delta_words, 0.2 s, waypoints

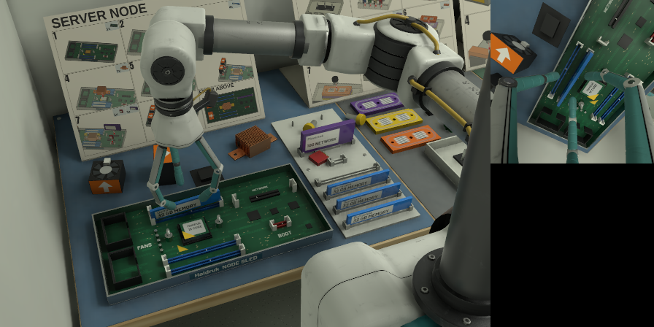R -125 673 678, -2 100 5, 33 5 -94, 52, tips 0 -33 200, 27 16 199, -28 17 199. Camera 1575, -1 66 75, 100 2 0

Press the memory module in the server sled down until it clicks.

R left 2 down 1 away 4 open 19t500491500i509505501m492504500
